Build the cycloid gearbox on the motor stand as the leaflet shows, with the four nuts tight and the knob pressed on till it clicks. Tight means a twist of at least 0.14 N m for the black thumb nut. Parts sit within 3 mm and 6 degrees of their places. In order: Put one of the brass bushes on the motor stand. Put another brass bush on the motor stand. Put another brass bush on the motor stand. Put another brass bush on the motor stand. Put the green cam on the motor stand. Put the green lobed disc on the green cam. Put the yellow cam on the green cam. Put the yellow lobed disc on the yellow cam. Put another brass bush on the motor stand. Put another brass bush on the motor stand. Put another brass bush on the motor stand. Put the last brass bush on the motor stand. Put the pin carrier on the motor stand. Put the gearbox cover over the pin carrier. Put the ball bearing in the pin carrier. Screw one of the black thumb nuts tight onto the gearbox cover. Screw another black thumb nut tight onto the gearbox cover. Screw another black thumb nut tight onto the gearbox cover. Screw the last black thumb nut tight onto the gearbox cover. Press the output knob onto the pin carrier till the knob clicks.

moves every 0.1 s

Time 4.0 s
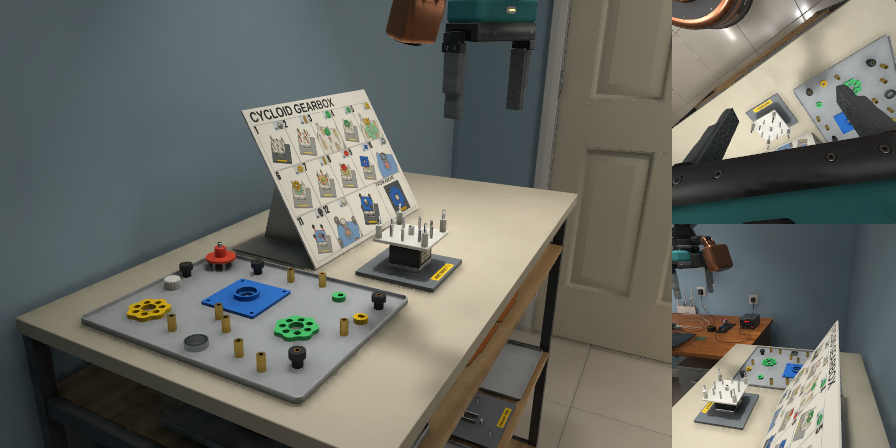C519 R543526429500600500423500436110

R502499500
B503498502
B512493506
B525487512
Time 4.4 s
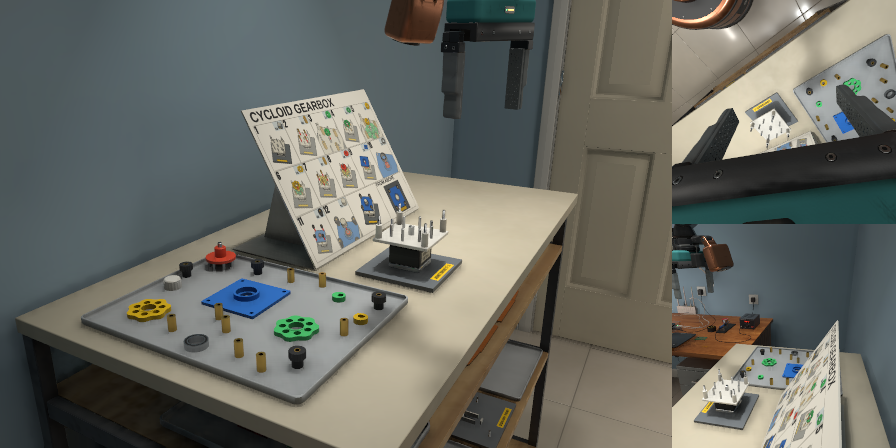C519 R543526430500600500424500435110

B537481518
B546476523
B552473526
B555472527
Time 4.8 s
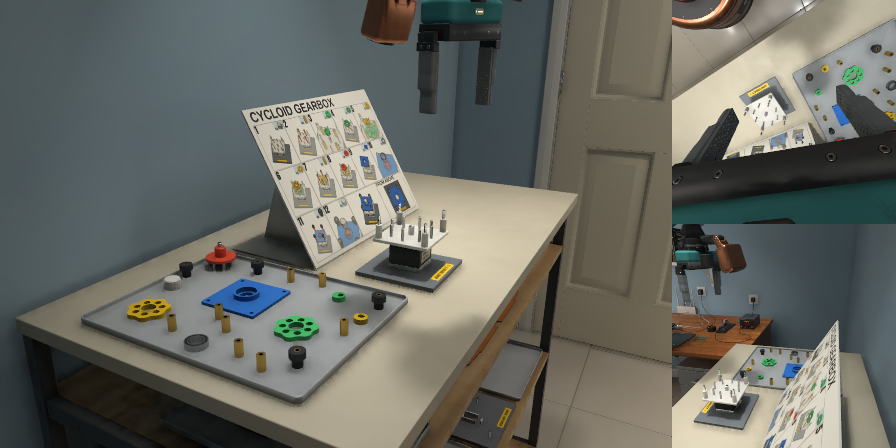C519 R536526443500600500428500430110

B555472528
B553473527
R502498499 B548475524
B539479519
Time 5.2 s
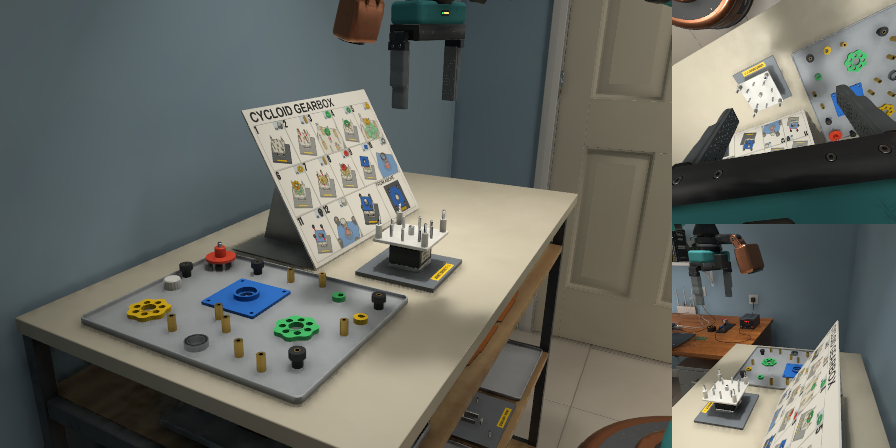C519 R528526454501600500434500425110

B528485514
B516491508
hold
hold
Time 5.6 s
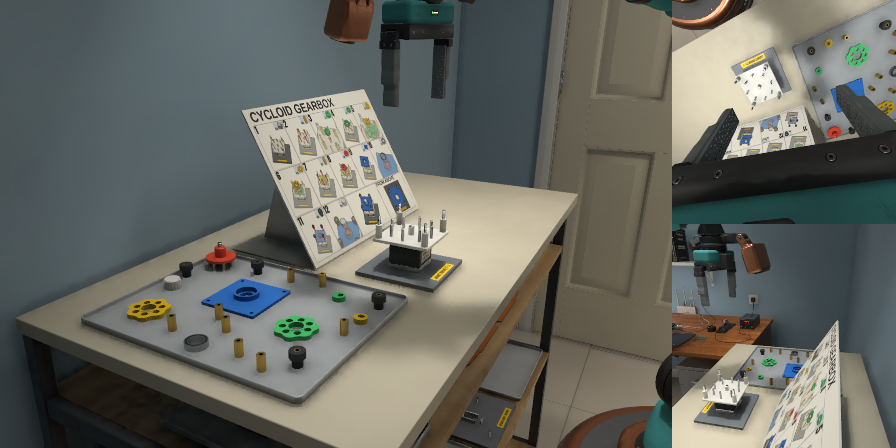C519 R526526457500600500435500424110

hold
hold
hold
hold
hold
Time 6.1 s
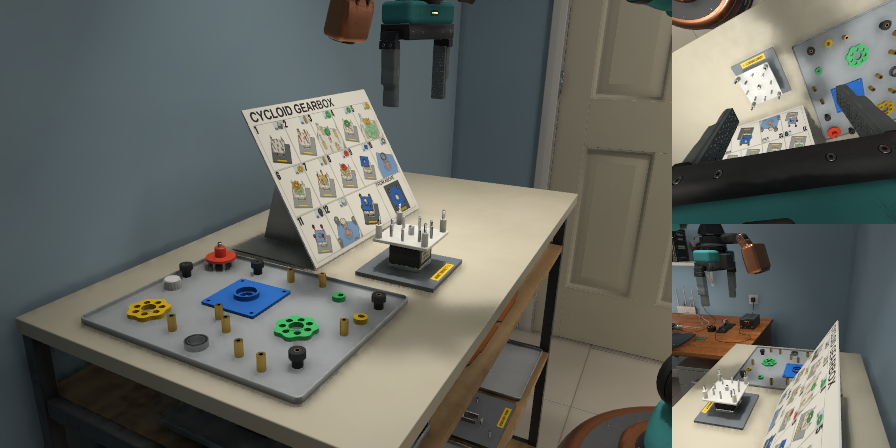C519 R526526457500600500435500424110

R496508501500498500500
R489520502500497500493
R479536504500494500500
R472548505500492500486
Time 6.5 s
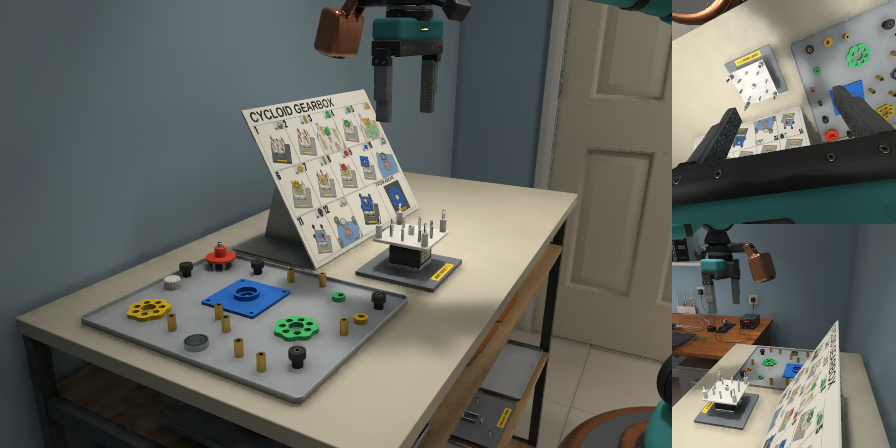C519 R521533458501600500439500421093

R467557506500491500500
R464562506500490501486
R463564506500490501500
R463564506500490501485
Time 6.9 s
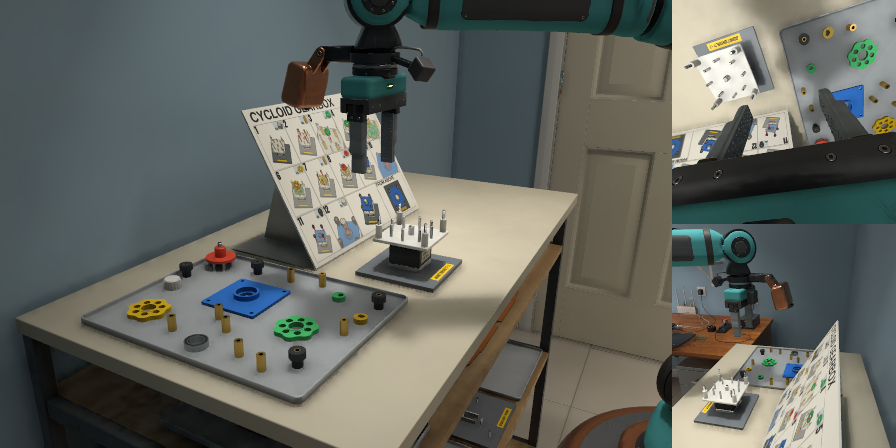C519 R510552460501600500447501415064

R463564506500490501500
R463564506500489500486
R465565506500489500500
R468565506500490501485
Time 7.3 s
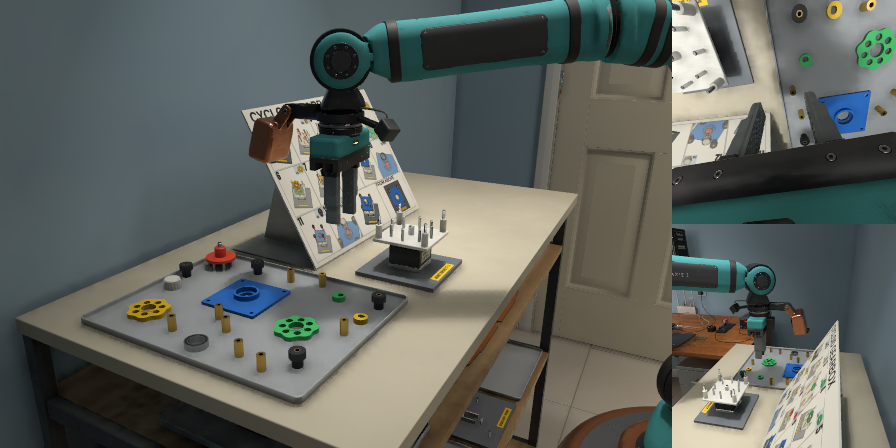C519 R498573462501600500458501409035

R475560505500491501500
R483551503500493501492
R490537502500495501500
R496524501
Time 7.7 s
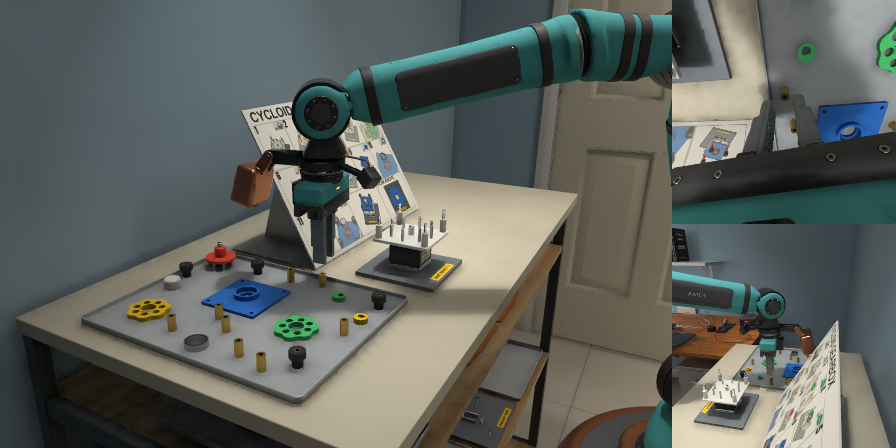C519 R492589463501600500464500407022

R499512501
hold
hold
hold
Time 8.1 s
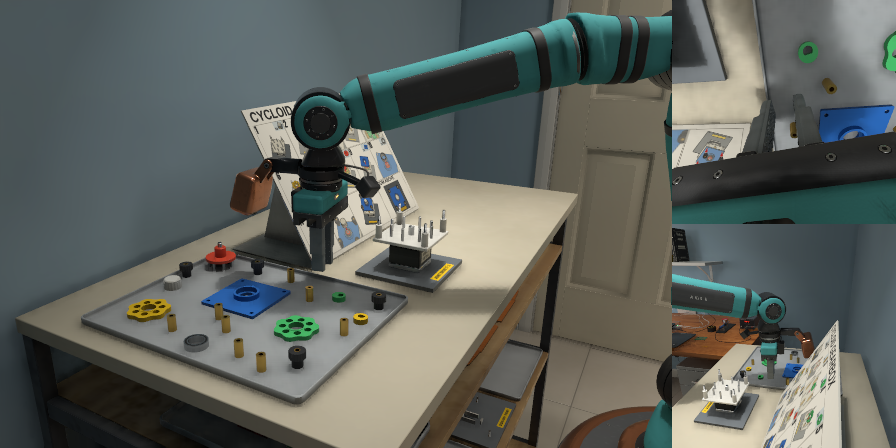C519 R492591463500600500465500406022

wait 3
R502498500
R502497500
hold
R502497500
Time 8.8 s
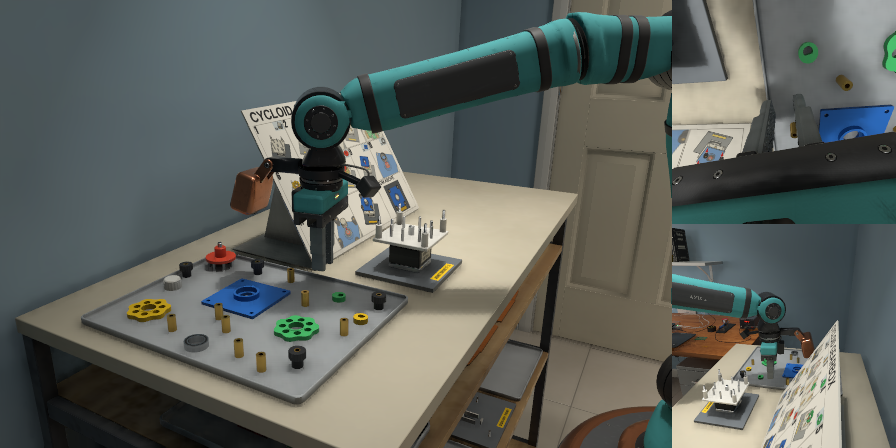C519 R492591463500600500465500406022

hold
hold
R499495493500497500500
R495493483500494500500
R490493469500490500500
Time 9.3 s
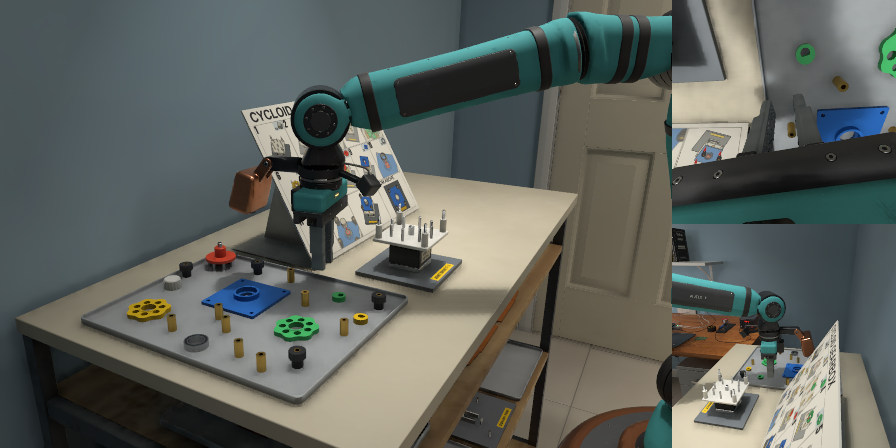C519 R492590461500600500467500406022

R486496459500487500500
R486500459500488500500
R489503466500490500500
R493503477
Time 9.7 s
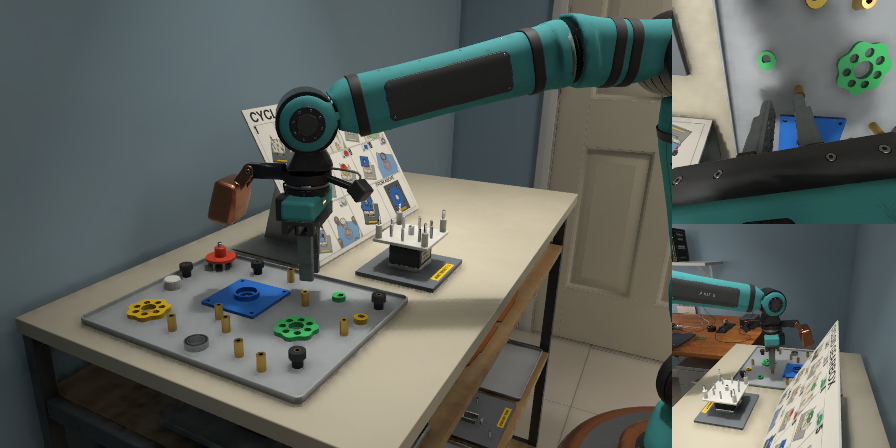C519 R487590450501600501479501402022

R497503487
hold
hold
hold
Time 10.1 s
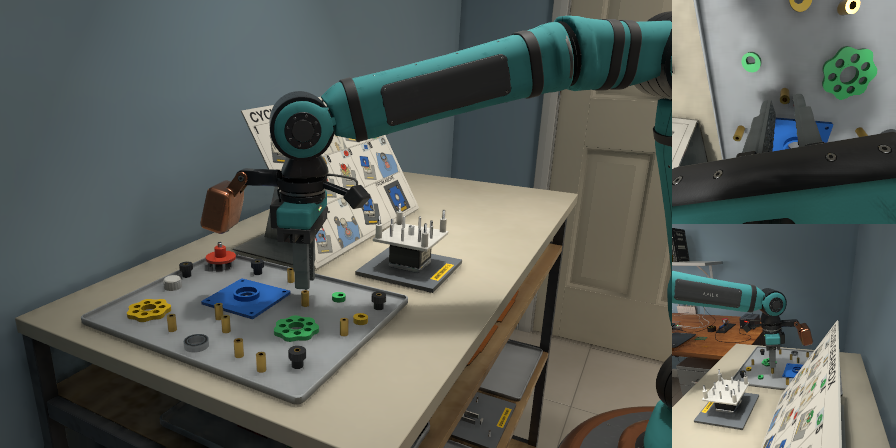C519 R486591446500600501482501402022

hold
R501507500
R501515500
R501518500
R501515500
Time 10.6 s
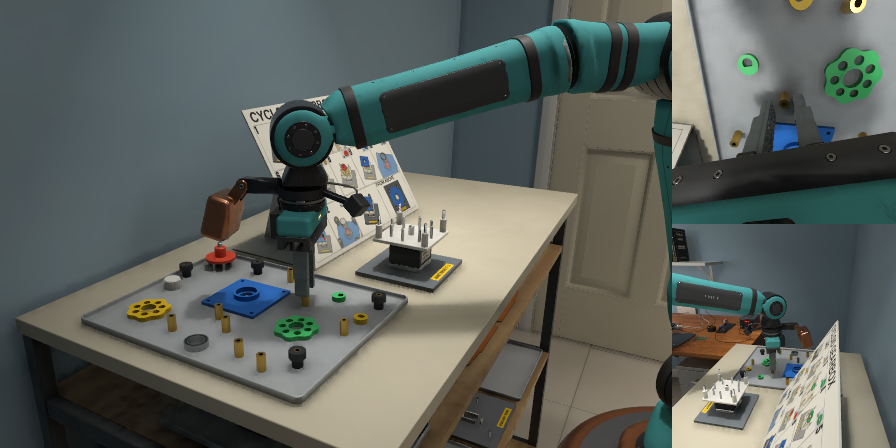C519 R486595446501600500482501402022

R501508500
hold
hold
R502499500500500500478
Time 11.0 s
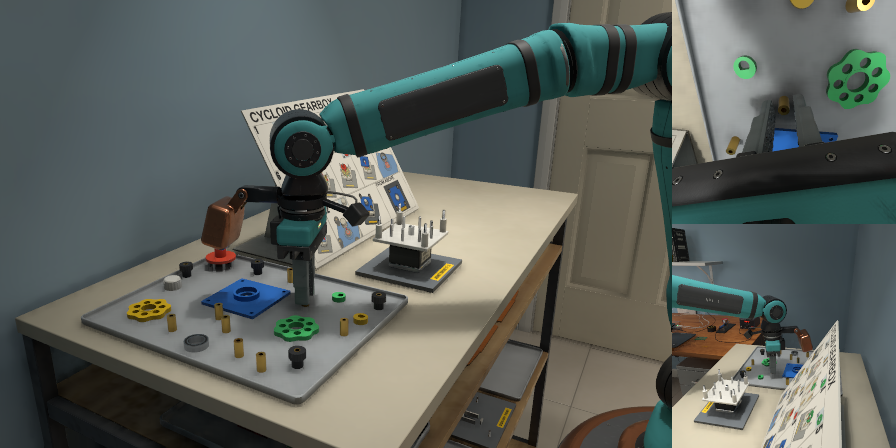C519 R486597446500600500482501402022

hold
hold
hold
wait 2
R501488500
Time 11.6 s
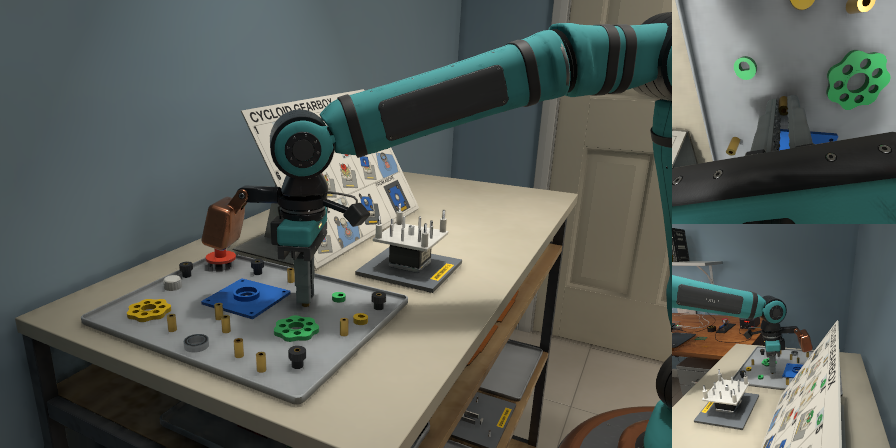C519 R486597446501600500482501402010

R501476500
R501459500
R502445501
R505437503
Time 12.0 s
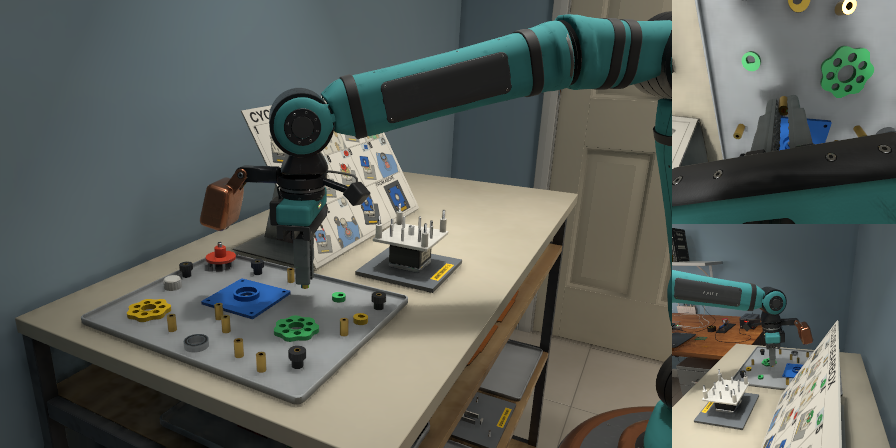C519 R486587446500600500482501402010

R511435507
R525445517
R539458527
R550473535500499500500
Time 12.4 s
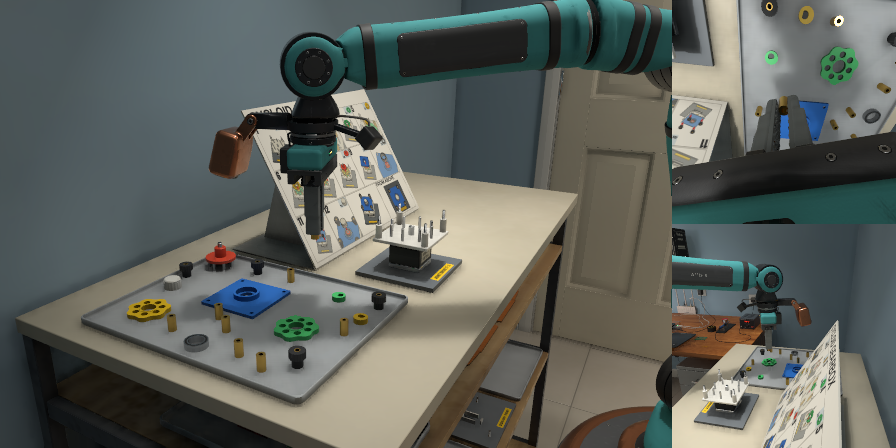C519 R491570450500600500482500402010

R556483539
R558490541
R559493542
R560494542
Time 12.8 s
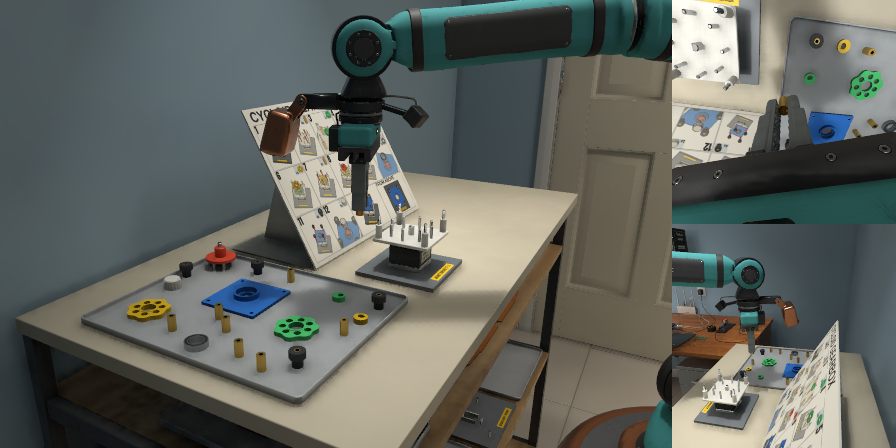C519 R506566461500600500482500402010

R560495542
R560497542
R558500541
R550504535
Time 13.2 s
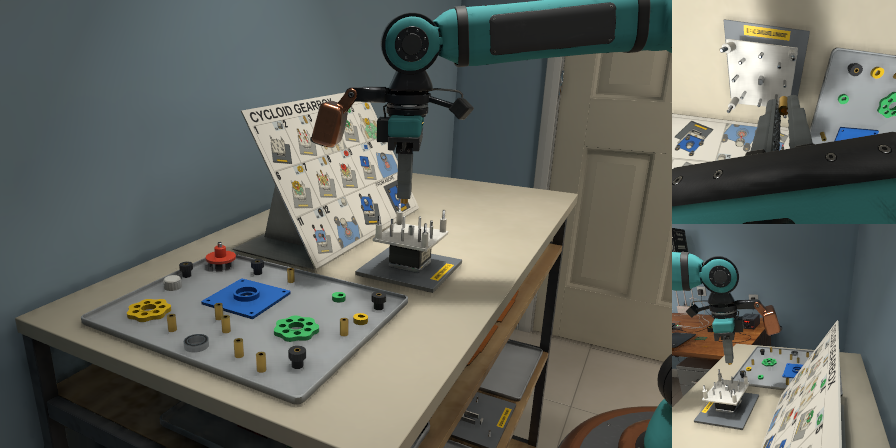C519 R527565476500600500482500402010

R540508528
R527509518
R516509511
hold
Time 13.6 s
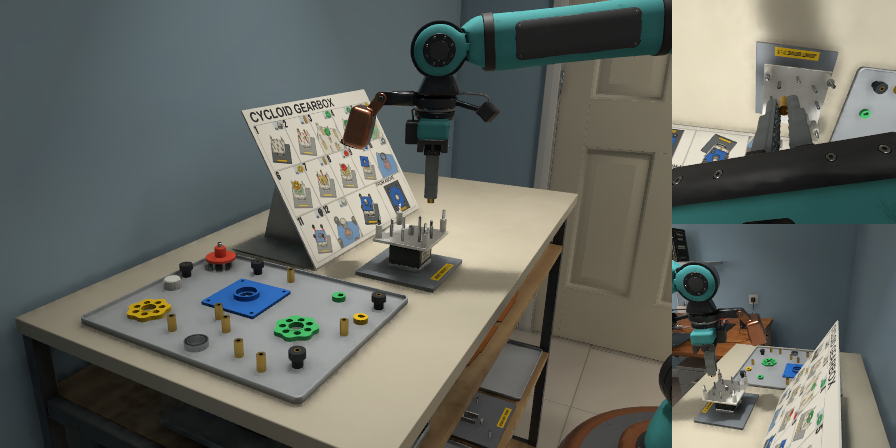C519 R537568483500600500482500402010

hold
hold
hold
R502508501
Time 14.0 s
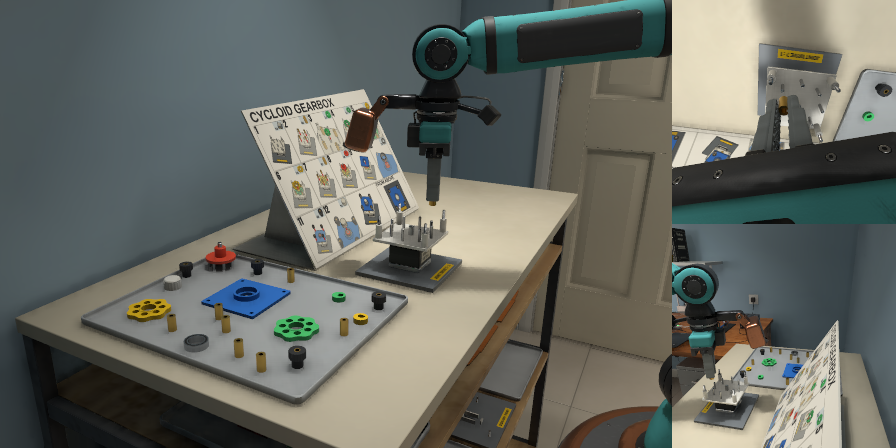C519 R538569483501600500482500402010

R502516502
R502522502
R501521501
R501518500
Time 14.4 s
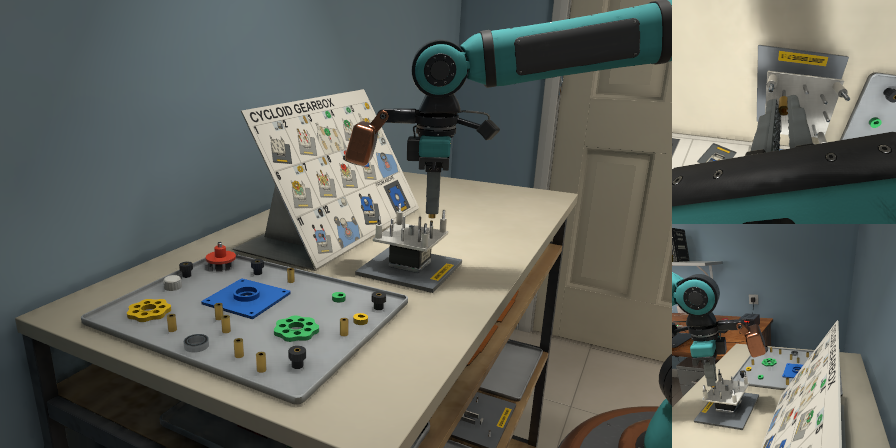C519 R538575484501600500483500402010

R501516500
R501514500
R501512500
R501509501
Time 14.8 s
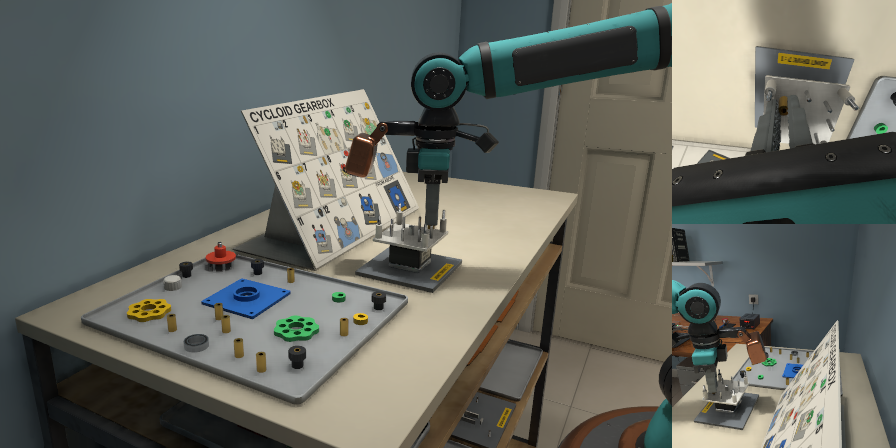C519 R538580484501600500482500402010

R502506501
hold
hold
hold
hold
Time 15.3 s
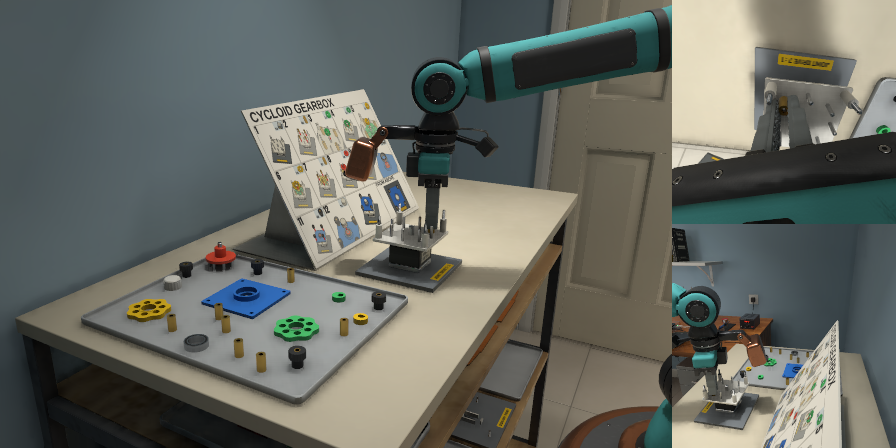C519 R538581484500600500483500402010

R501499500500500500514
R501499500500500500506
R501499500
hold
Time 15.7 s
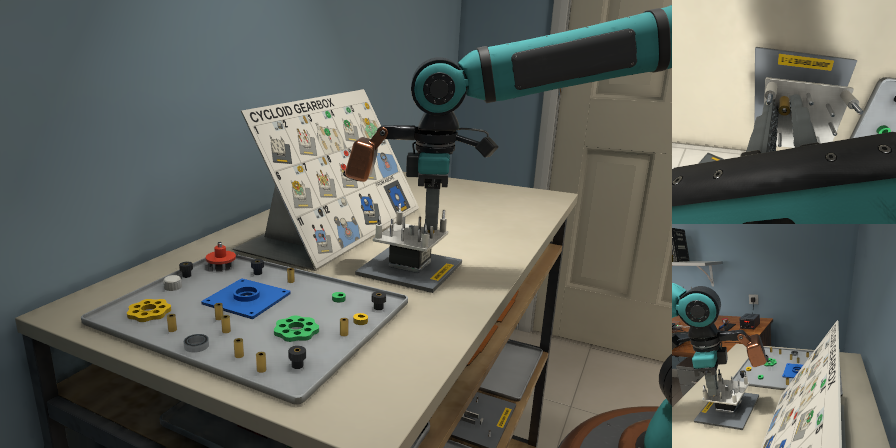C519 R538581484501600500482500402016

R501493500
R502482500
R494470498
R481461494
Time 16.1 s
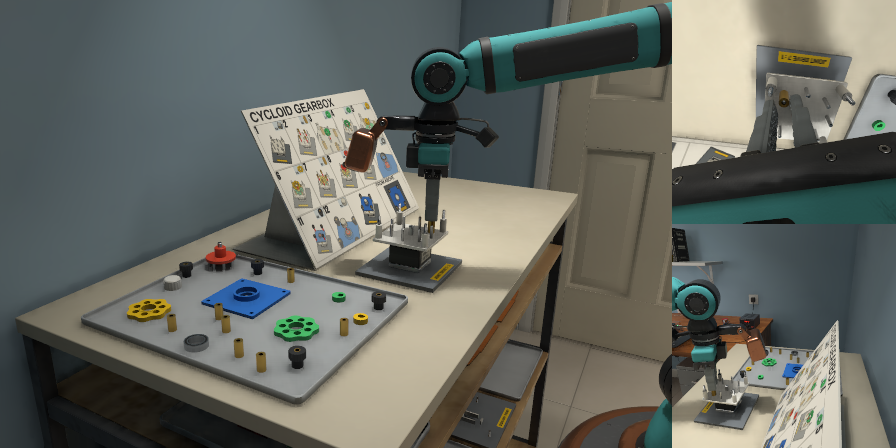C519 R537576484500600500482500402016

R463463489
R446473484
R435485481
R429493479
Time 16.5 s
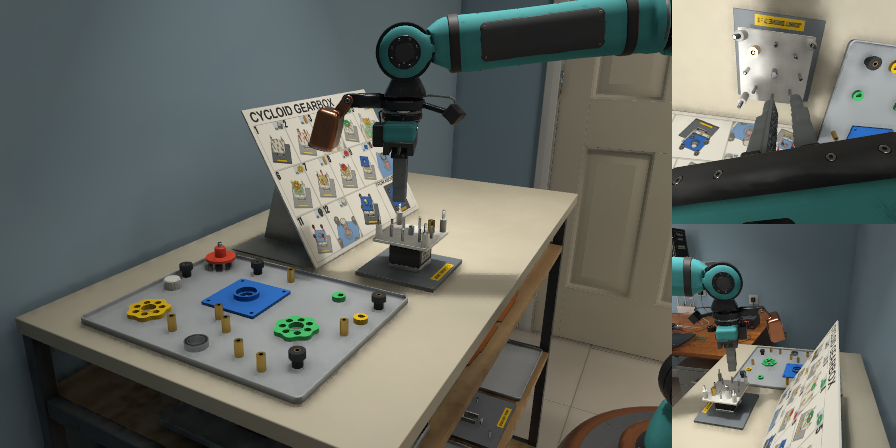C519 R521568479501600500482501402016

R427499478500500500503
R426502478
R427506478
R427510478
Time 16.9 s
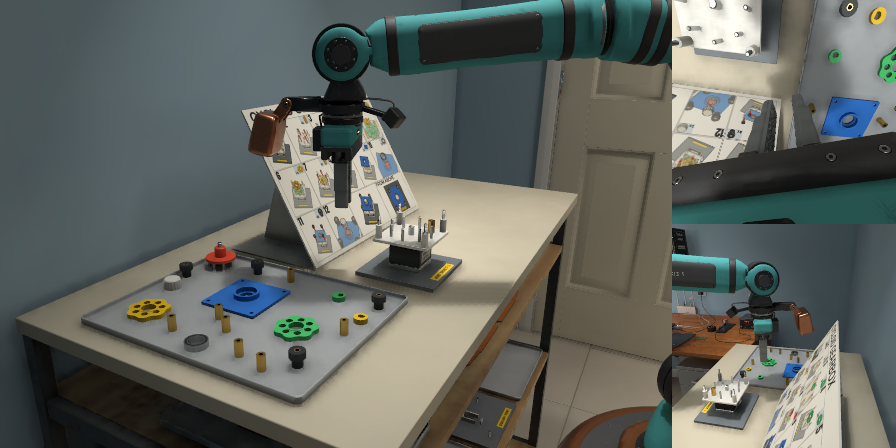C519 R497569473501600501483501402019

R435522481
R447538484
R463549489
R479551494500500501503
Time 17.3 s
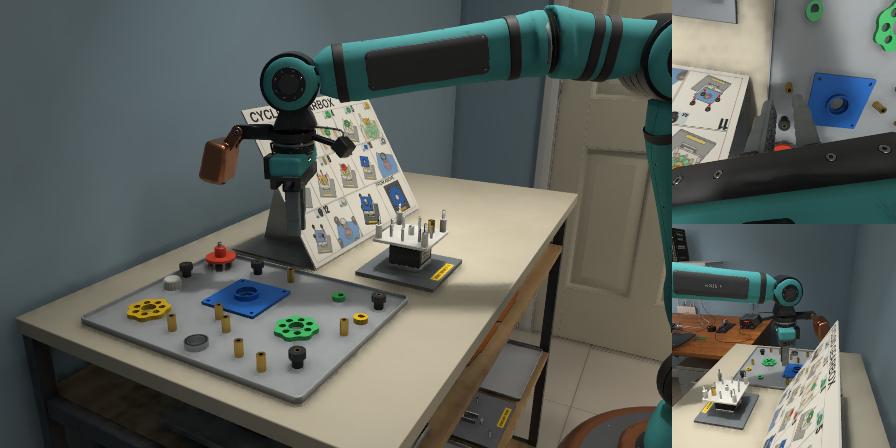C519 R482578468501600501483501402019

R490543497
R496530499
R499518499
hold
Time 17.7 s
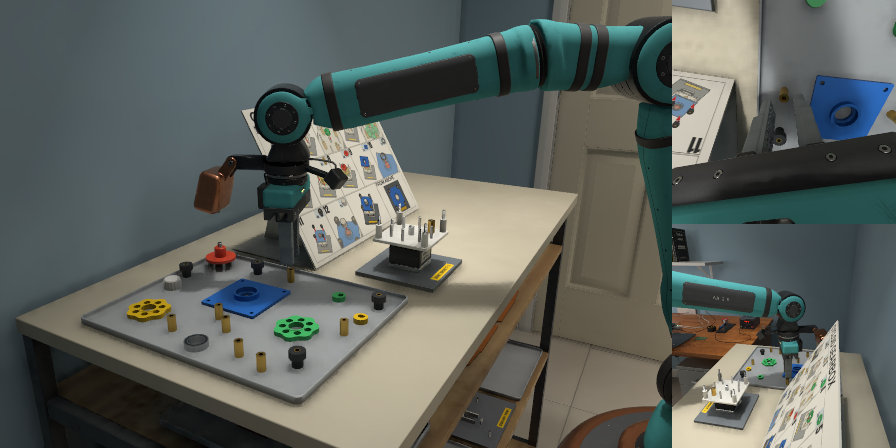C519 R479590467501600501483501402022

R501503500
hold
hold
hold
hold
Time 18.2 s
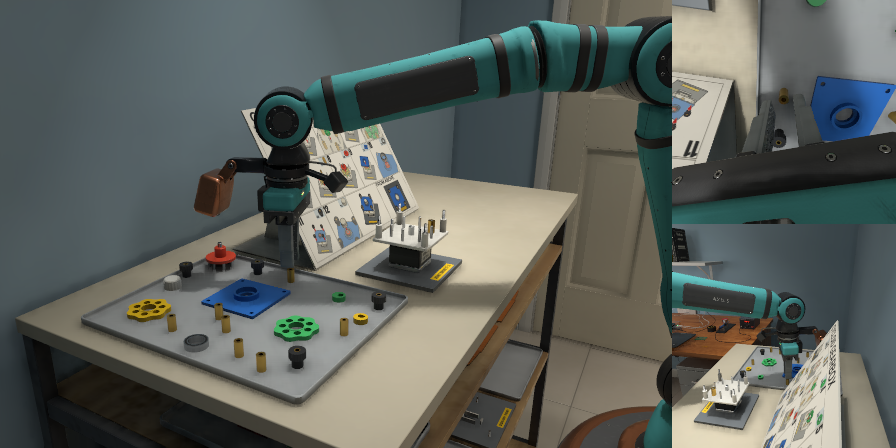C519 R479591467501600501483501402022

R502506500
R502514500
R502517501
R501514501
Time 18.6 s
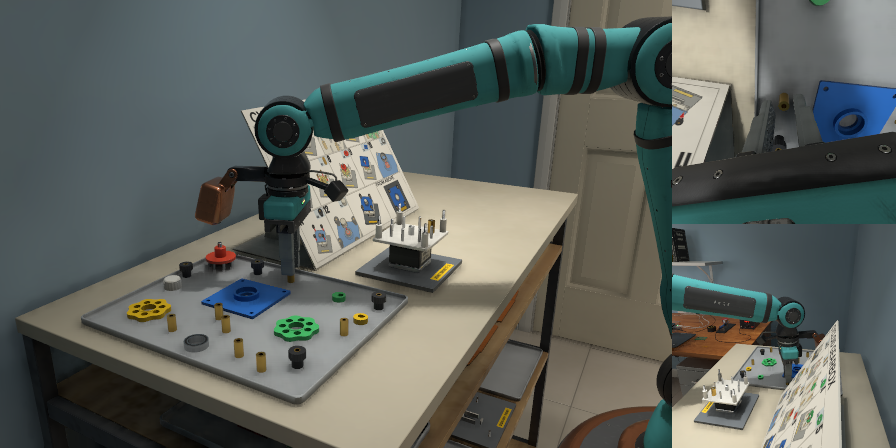C519 R479595468501600501483501402022

R501508501
hold
hold
R501499500500500500478
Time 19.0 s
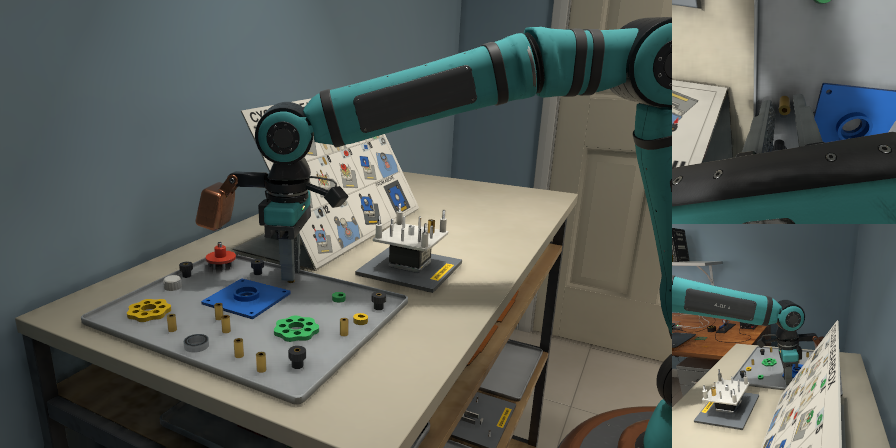C519 R479597468501600501483501402022

hold
hold
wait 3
R502488500
R502476500
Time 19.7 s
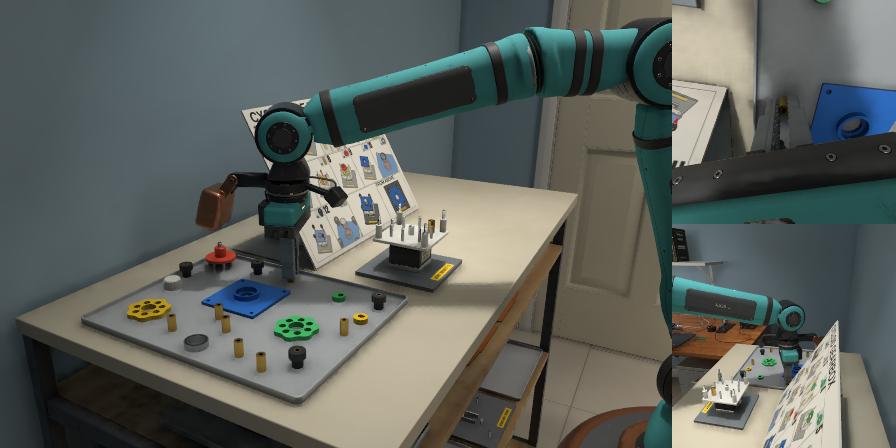C519 R479597468501600501483501402010

R502458500
R502444500
R507435501
R515435504
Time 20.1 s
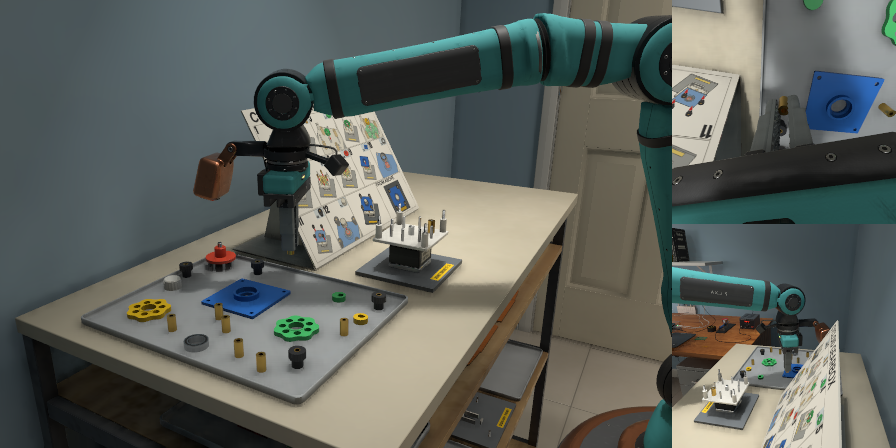C519 R479582468501600501483501402010

R532446509
R548461514
R561476517
R568486519
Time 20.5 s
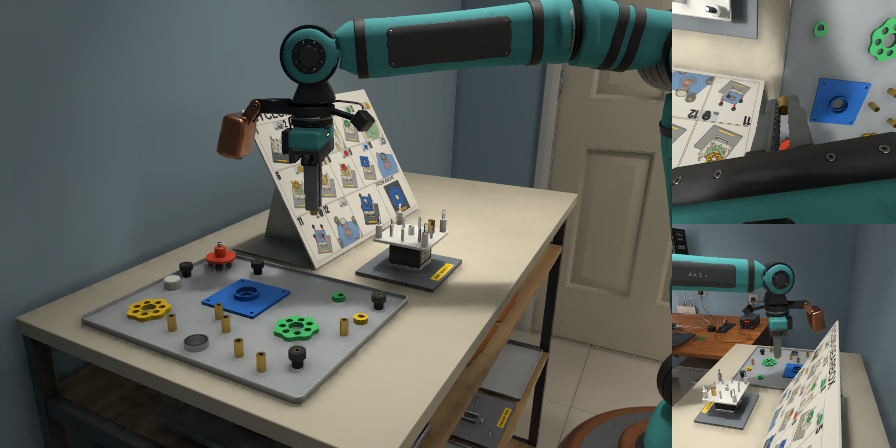C519 R488569470500600501482501402010

R570493519
R569497519
R561502517500500500500
R550505513
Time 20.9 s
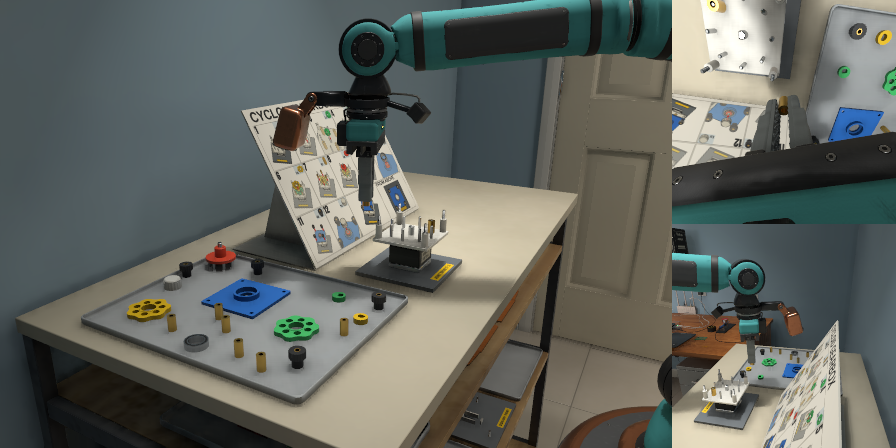C519 R512567477500600500482500402010

R534508509
R520507505
R510505503
hold
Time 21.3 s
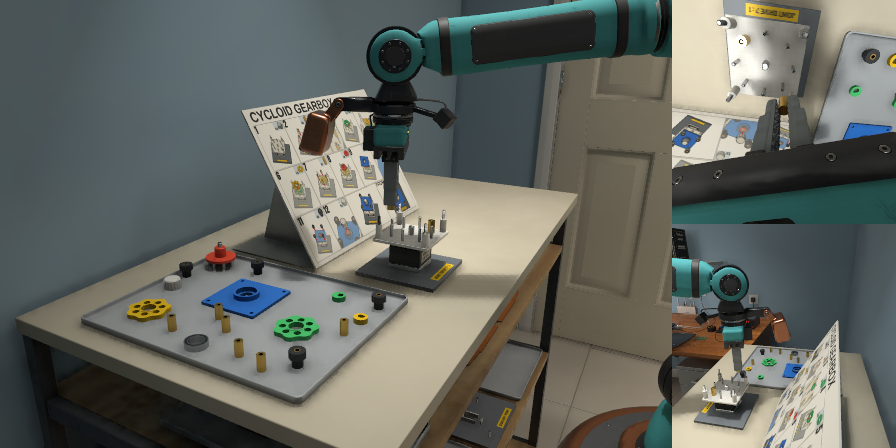C519 R520570479500600500483500402010

hold
hold
hold
R502508500
R502517500
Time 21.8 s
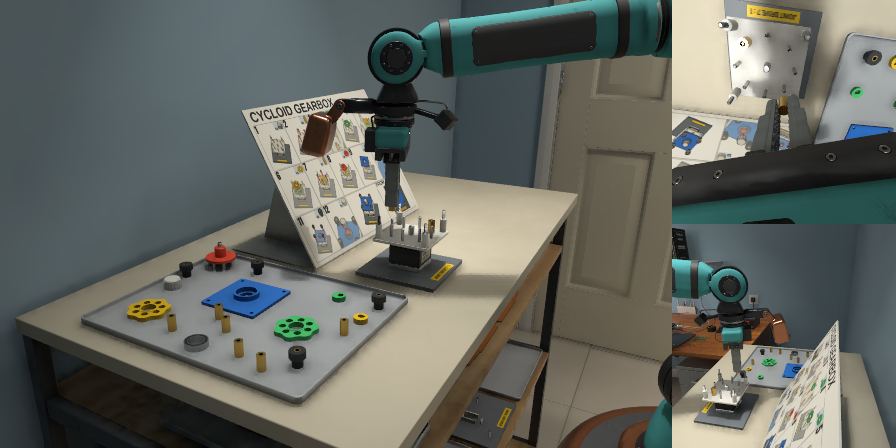C519 R520570479500600500483501402010

R502521500
R501520500
R501517500
R501515500
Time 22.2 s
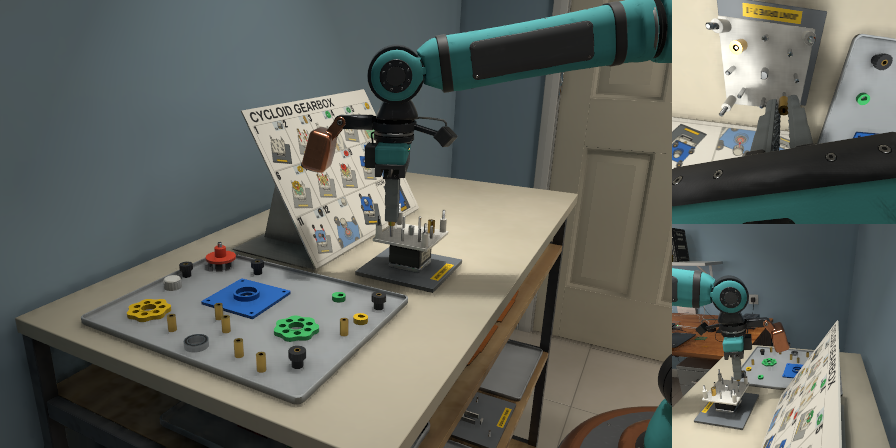C519 R520577479501600500483501402010

R501513500
R502511500
hold
hold
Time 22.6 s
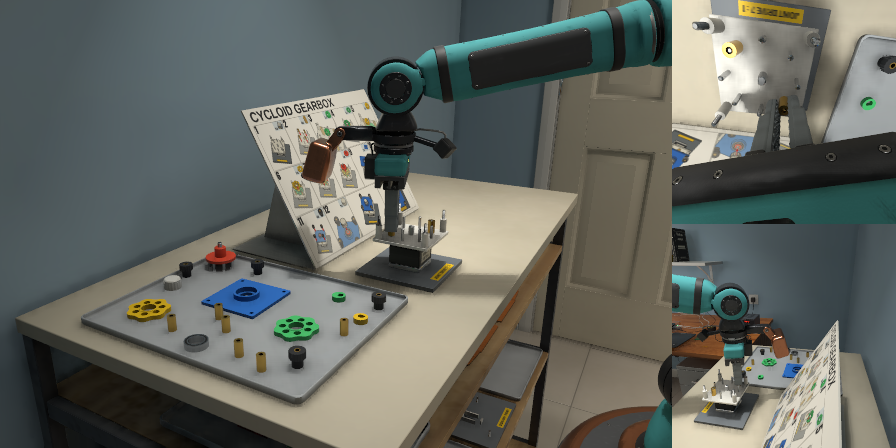C519 R520581479500600500483501402010

R501500500
hold
hold
hold
R502499500500499500515
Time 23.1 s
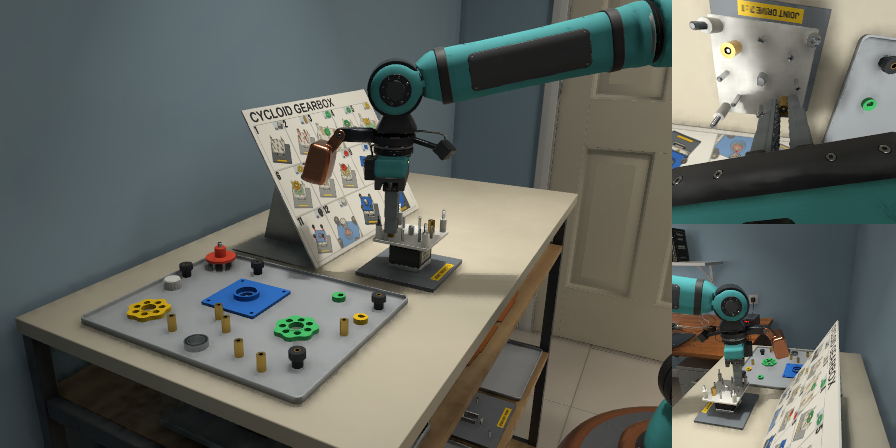C519 R520581479500600500483501402010

R502499500500499500505
hold
hold
R501497500
R501489500
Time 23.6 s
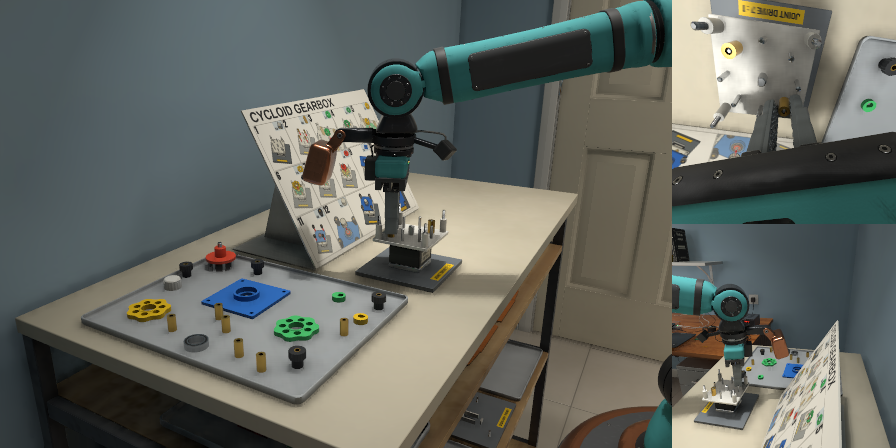C519 R521581479501600500483501401015

R500479498
R498467490
R494460480
R488466464
